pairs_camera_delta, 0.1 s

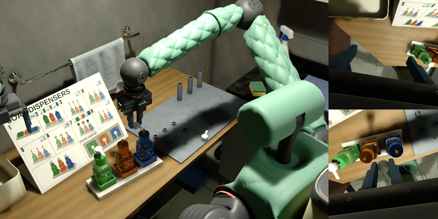R -101 46 1173, -4 78 63, 78 -37 51, 24. L -451 79 977, 1 81 59, 80 -36 49, 110. Camera 1776, -1 -81 -59

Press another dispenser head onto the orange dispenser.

R: position x=-36 y=+15 z=-18 rotation rx=-2.0 ry=+2.5 rz=-0.8 grip=-24 | L: position x=+0 y=+0 z=+0 rotation rx=+0.0 ry=-0.1 rz=+0.0
